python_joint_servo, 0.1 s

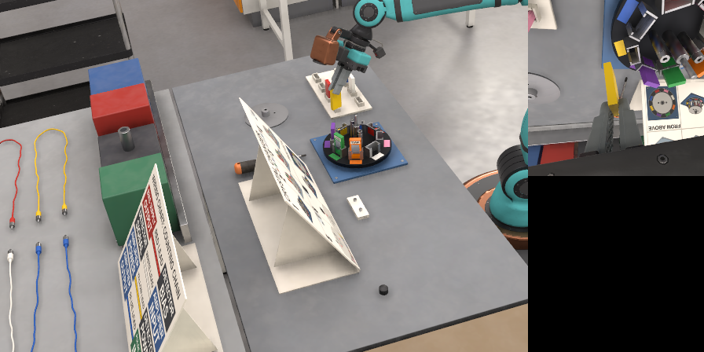R joints 4 -14 112 25 57 -48, 611 34 1017, 47 31 -83, -57 82 -1, 9. Camera 632 1678 2041, 10 -78 -62, -99 -3 -12
arm.servo_j([0.079, -0.251, 1.949, 0.428, 0.995, -0.835])
arm.gripper.move(0.009)

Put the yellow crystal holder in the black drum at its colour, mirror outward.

arm.servo_j([0.015, -0.256, 1.979, 0.449, 0.981, -0.863])
arm.gripper.move(0.000)
